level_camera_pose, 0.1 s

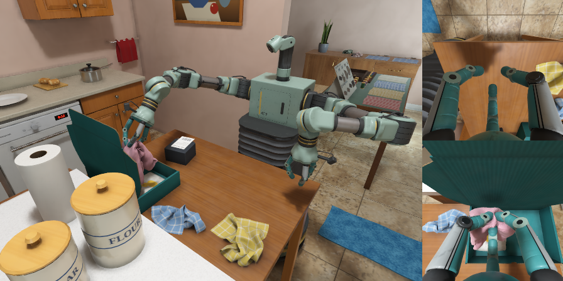R -311 466 799, -43 71 -55, -47 35 81, 5, tips 0 -6 146, 6 8 148, -12 8 140. L 321 581 726, 1 100 0, -13 0 -99, 36, tips 0 26 146, 23 -13 147, -23 -13 147. Base. Camera 710, -1 50 87, 100 1 0
R422617450457571445453535581005t500500500i500500500m500500500 L580645432501600500487500401036t500500500i500500500m500500500 B500500500

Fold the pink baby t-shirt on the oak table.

R420618447453562438451540577028t500528479i464475464m520488486 L580645432500600500487500401037i501499500
